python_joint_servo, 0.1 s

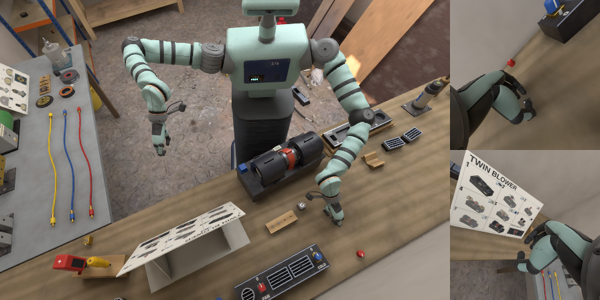R joints 103 105 -87 118 102 -75 72, 469 -384 314, 0 0 -100, 98 -18 0, 11, tips 14 23 90, 14 56 91, 6 36 62. L joints 63 40 -67 68 56 -80 108, 633 246 6, 0 0 -100, -84 -54 0, 8, tips 14 -25 91, 15 -54 92, 6 -36 62. Torso joints 258. Base. Camera 914 -108 992, -54 -8 -84, -2 100 -8
right.servo_j([1.797, 1.826, -1.523, 2.064, 1.785, -1.307, 1.262])
right.gripper.move(0.011)
right.move_thumb(0.014, 0.023, 0.090)
right.move_index(0.014, 0.056, 0.091)
right.move_middle(0.006, 0.036, 0.062)
left.servo_j([1.103, 0.694, -1.169, 1.180, 0.985, -1.390, 1.877])
left.gripper.move(0.008)
left.move_thumb(0.014, -0.025, 0.091)
left.move_index(0.015, -0.054, 0.092)
left.move_middle(0.006, -0.036, 0.062)
torso.move(0.258)
base.move(0.000, 0.000, 0.000)

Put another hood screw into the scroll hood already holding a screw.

right.move_index(0.014, 0.055, 0.091)
right.move_middle(0.006, 0.037, 0.062)
left.servo_j([1.102, 0.683, -1.168, 1.167, 0.984, -1.402, 1.897])
left.move_thumb(0.014, -0.024, 0.091)
left.move_index(0.014, -0.054, 0.092)
left.move_middle(0.006, -0.036, 0.063)
